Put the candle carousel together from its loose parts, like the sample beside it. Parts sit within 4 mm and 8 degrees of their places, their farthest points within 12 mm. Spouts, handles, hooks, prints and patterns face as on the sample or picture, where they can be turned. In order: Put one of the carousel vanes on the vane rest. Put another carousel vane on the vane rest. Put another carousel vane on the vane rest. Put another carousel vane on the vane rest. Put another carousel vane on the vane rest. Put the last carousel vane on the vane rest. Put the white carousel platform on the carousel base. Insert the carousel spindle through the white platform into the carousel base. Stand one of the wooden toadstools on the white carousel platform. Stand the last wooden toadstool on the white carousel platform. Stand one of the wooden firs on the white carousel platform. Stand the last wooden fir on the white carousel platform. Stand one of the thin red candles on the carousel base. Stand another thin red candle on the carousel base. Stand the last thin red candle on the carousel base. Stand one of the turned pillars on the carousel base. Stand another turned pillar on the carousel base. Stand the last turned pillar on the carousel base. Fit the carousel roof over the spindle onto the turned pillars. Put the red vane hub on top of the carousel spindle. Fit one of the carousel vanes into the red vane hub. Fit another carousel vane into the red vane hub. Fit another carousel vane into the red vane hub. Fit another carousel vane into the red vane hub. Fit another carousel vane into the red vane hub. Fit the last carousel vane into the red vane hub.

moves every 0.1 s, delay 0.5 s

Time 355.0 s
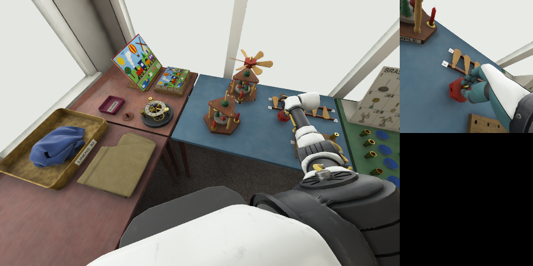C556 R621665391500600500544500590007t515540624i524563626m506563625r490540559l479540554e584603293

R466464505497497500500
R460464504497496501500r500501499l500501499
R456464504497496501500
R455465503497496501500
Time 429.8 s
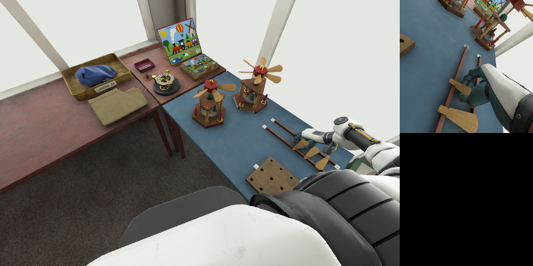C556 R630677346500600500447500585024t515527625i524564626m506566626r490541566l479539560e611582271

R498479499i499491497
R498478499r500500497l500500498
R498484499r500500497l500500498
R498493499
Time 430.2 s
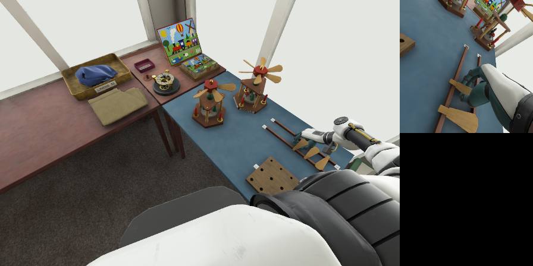C556 R630677346500600500447500585021t515529624i524564625m507566625r490541563l479539558e611582271

Rr499501497l500501498
hold
hold
Rr500501499l500501499
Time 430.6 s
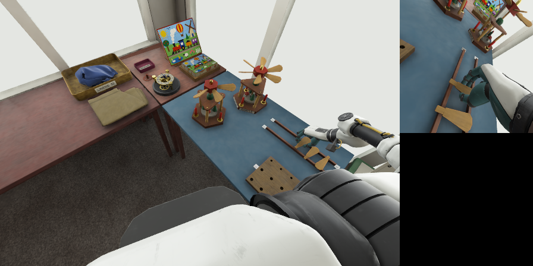C556 R630671346500600500447500585020t515529624i524563625m506566625r490541560l479540555e614573272

hold
hold
R498498498
hold
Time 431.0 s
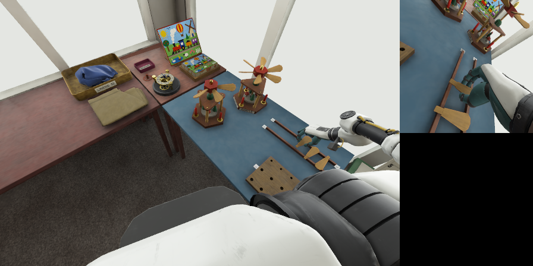C556 R630670346500600500447500585020t515529624i524563625m506566625r490542556l478541552e614571272

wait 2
R490486507500498501500
R481474516499495502500
R473466523499493502500
R469466524500492503500
R465466525501492504500
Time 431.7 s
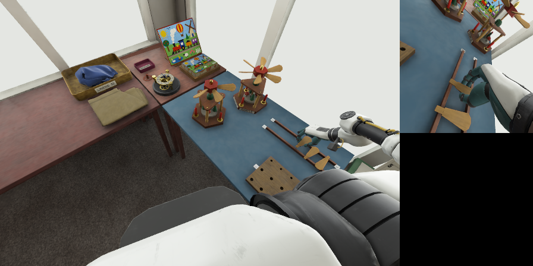C556 R630670346500600500447500585020t515529624i524563625m506566625r490542556l478542551e615571272

R464468524502492504500
R464467523503492503500
R464468522503493503500
R463467521504493503500
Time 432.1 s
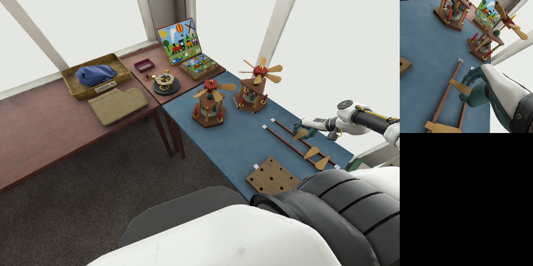C556 R621660354497600499441499581020t515529624i524563625m506566625r490542556l478542551e615565276

R462467520505494503500
R463466519505494502500
R463466517505495502500
R462466516507495502500
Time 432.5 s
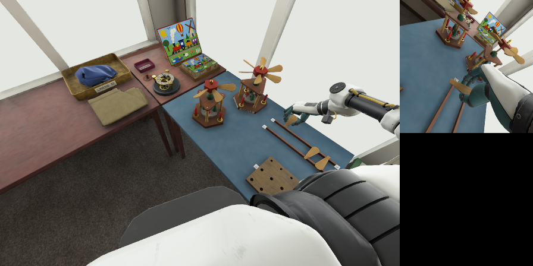C556 R607647364492600502432493573020t515529624i524563625m506566625r490542556l478542551e614562279

R462465516508495501500
R461467516508496502500
R461470518509497503500
R460475521510497504500
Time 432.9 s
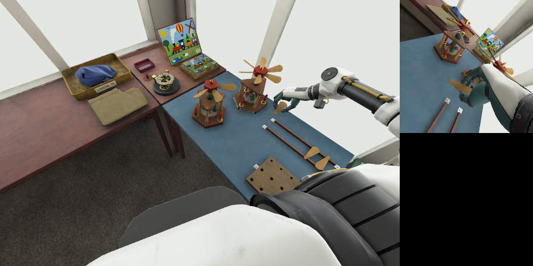C556 R589631375488599508425486565020t515529624i524563625m506566625r490542556l478542551e614563281

R459480524511497505500
R459486528511498506500
R459491531510499506500
R460496532509500505500
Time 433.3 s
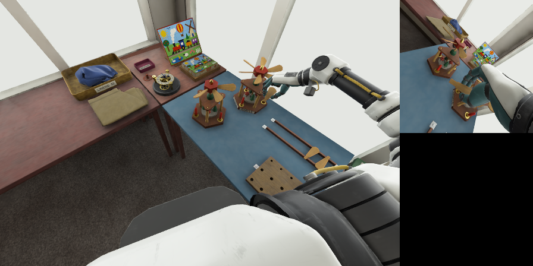C556 R575619382485597517422478559020t515529624i524563625m506566625r490542556l478542551e613566282

R460500533508501504500
R461504533507501503500
R462508533506502503500
R467514531505503503500
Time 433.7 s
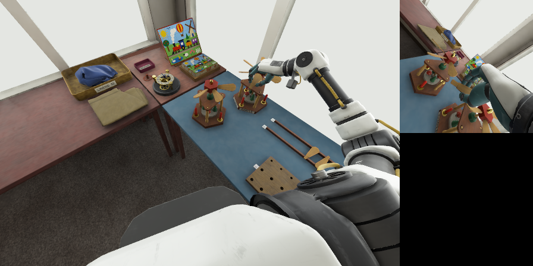C556 R556611396476591533423462550019t516530624i524563625m506565625r490542556l478542551e598589291

R473519527504504502500
R480518518502503502500t500516495i499493498r500501499l500500499
R486515510501502501500
R492510505501502501500
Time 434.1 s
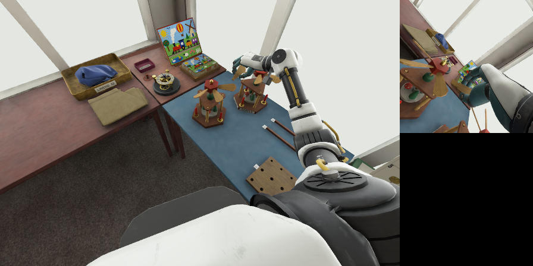C556 R542612409472587541425454547019t516530624i524563625m506565625r490542556l478542551e581599300

R495507502
R498502500
hold
hold
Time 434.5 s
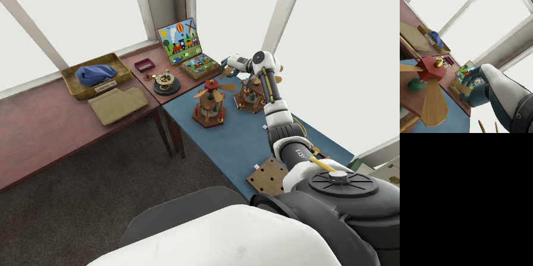C556 R531620419471584545429449548019t515530624i524563625m506565625r490542556l478542551e564602308

hold
hold
hold
hold
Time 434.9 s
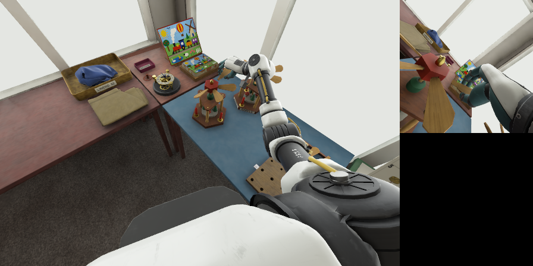C556 R529623421471584546430449549019t515530624i524563625m506565625r490543555l478542551e561603309

R500498499
hold
R500498498
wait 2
R497498495502500499500
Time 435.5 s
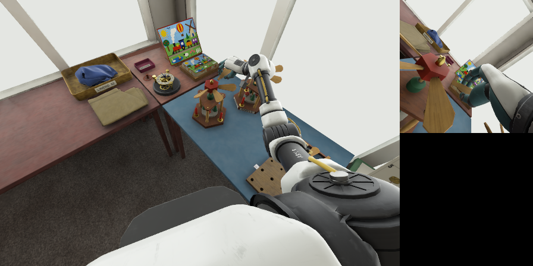C556 R529623421471584546430449549019t515530624i524563625m506565625r490543555l478542551e561603309

R494498492503500498500
R493498491503499497500
R493497492502499498500
R494498493501500499500
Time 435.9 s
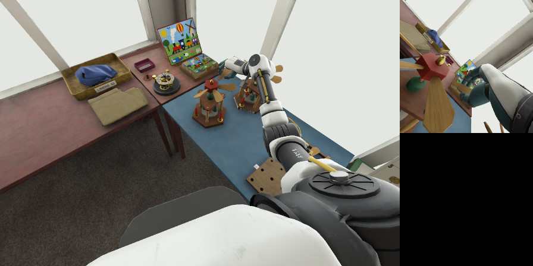C556 R530623421471584546430449549019t515530624i524563625m506565625r490543555l478542551e561603309

R494498494
R495498495
R496498495
R498496496
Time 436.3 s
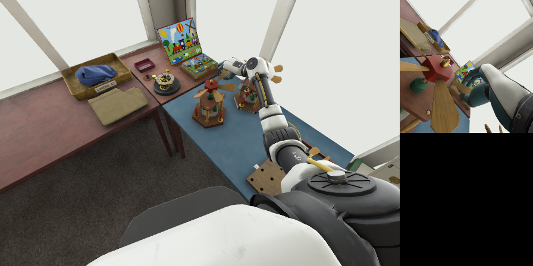C556 R528623419473583549428449546019t515530624i524563625m506565625r490543555l478542551e561605307

R498496497t502515495m500491496
R498498497
R498501497
R498499497
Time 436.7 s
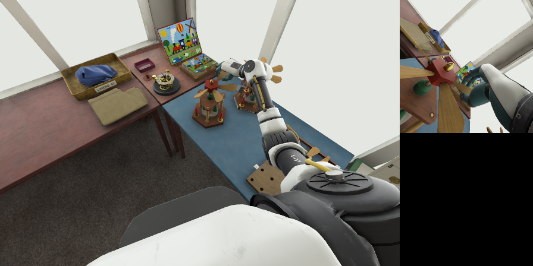C556 R526623417474583549428449547019t515531624i524563625m506565625r490543555l478542551e561608305

R498497497
R498497497
R497498497
R497499496
